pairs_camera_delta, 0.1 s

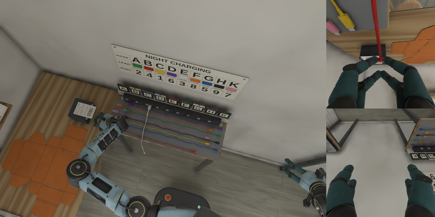R 555 244 970, 16 -24 96, -96 -26 9, 112, tips 19 -66 131, 19 66 131, -19 66 131, -19 -66 131. L -354 68 1351, -66 -3 75, -39 87 -30, 9, tips 18 13 130, 19 -13 130, -19 -4 130, -19 6 130. Base. Camera 2227, 0 -33 -94

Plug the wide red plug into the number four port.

R: position x=+0 y=+0 z=+0 rotation rx=+0.0 ry=-0.1 rz=+0.0 thumb thumb_x=+0 thumb_y=+0 thumb_z=+0 index index_x=+0 index_y=+0 index_z=+0 middle middle_x=+0 middle_y=+0 middle_z=+0 ring ring_x=+0 ring_y=+0 ring_z=+0 | L: position x=-6 y=-23 z=-57 rotation rx=+0.1 ry=+3.2 rz=+10.4 grip=-9 thumb thumb_x=+0 thumb_y=-20 thumb_z=-10 index index_x=+0 index_y=+32 index_z=-20 middle middle_x=+0 middle_y=+32 middle_z=-24 ring ring_x=+0 ring_y=-31 ring_z=-23 | base forward=+0 left=+0 turn_left=+0.0
